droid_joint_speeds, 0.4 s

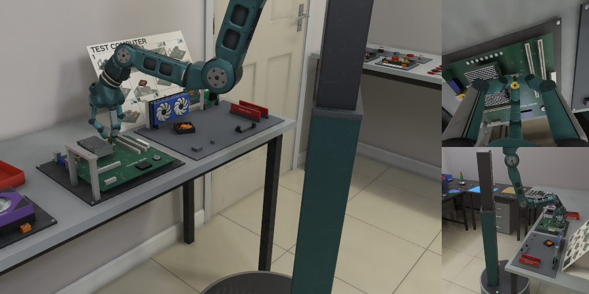R joints 3 10 92 14 -64 159, 502 -2 64, 0 0 -100, -96 -28 0, 13, tips 0 -14 152, 11 6 152, -15 9 153. Torso joints 777. Base. Camera -83 1042 579, 21 -88 -43, -97 -25 2

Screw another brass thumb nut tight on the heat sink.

[0.00, 0.00, 0.01, 0.00, 0.00, 0.00, 0.87, 0.000, -0.011, -0.001, 0.011, 0.006, -0.002, -0.012, 0.007, -0.003, 0.000, 0.000, 0.000, 0.000]
